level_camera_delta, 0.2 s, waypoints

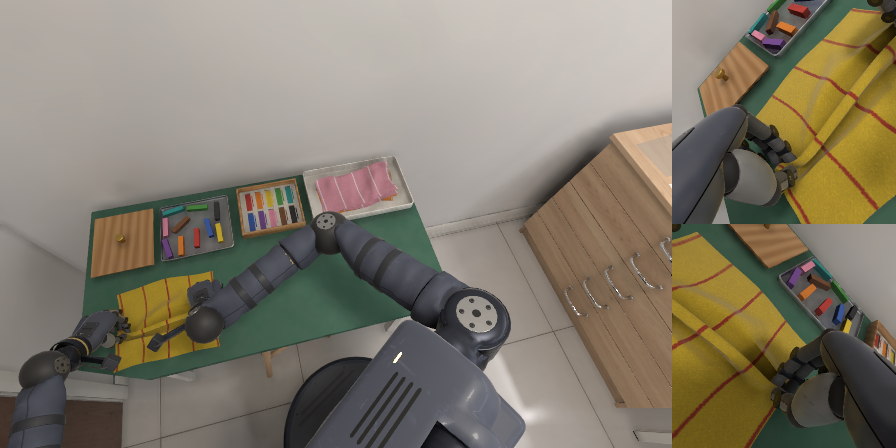R -297 900 236, 0 100 0, -48 0 88, 0, tips 17 44 122, 21 58 125, 4 57 124, -12 54 121, -28 55 109. L -495 907 170, 0 100 0, 1 0 -100, 4, tips 16 -42 122, 21 -56 125, 4 -65 124, -13 -57 122, -28 -60 109. Base. Camera 924, 3 88 47, 100 -3 0

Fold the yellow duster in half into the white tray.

R500497500t500507497i500495498m500498499r500500500l500500500 L501496500500500500496t501493497i499506498m500499500r500499500l500499500 B500500500
